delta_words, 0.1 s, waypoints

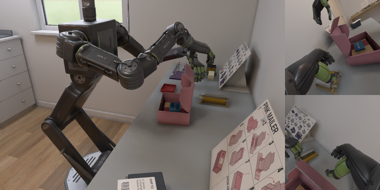R 280 298 1000, 21 95 24, 97 -22 4, 52, tips 15 13 124, 20 81 125, 4 80 125, -13 81 122, -28 83 109. L 306 461 1200, -3 92 -39, -20 38 90, 37, tips 15 -21 124, 21 -73 125, 4 -73 125, -13 -73 121, -27 -75 109. Base. Camera 590, 0 42 91, 100 1 0

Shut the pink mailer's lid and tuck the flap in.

R right 4 down 7 near 2 tipleft 1 close 1t500499500m500500500r500501500 L right 0 ccw 1 tipleft 1 open 1t500500500i500499500m500500500r500500500l500501501 B500500500
